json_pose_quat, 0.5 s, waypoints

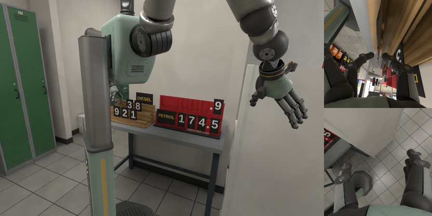R 354 -562 383, 58 8 -81, 0 -100 -10, 126, tips 0 -75 145, 23 74 147, 0 74 147, -23 74 147. L 162 550 161, 22 -48 -85, 84 54 -9, 17, tips 0 18 144, 23 -103 129, 0 -17 146, -23 -102 129. Base. Camera -239 -831 529, 49 82 -28, 86 -50 4
{"right": {"position": [0.354, -0.562, 0.383], "rotation": [0.047, -0.951, 0.015, -0.305], "gripper": 0.126, "thumb": [0.000, -0.075, 0.145], "index": [0.023, 0.074, 0.147], "middle": [0.000, 0.074, 0.147], "ring": [-0.023, 0.074, 0.147]}, "left": {"position": [0.162, 0.550, 0.161], "rotation": [0.216, 0.448, 0.851, -0.166], "gripper": 0.017, "thumb": [0.000, 0.018, 0.144], "index": [0.023, -0.103, 0.129], "middle": [0.000, -0.017, 0.146], "ring": [-0.023, -0.102, 0.129]}, "base": [0.000, 0.000, 0.000]}

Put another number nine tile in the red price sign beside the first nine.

{"right": {"position": [0.354, -0.561, 0.383]}, "left": {"position": [0.140, 0.574, 0.123], "rotation": [0.210, 0.449, 0.853, -0.163]}}
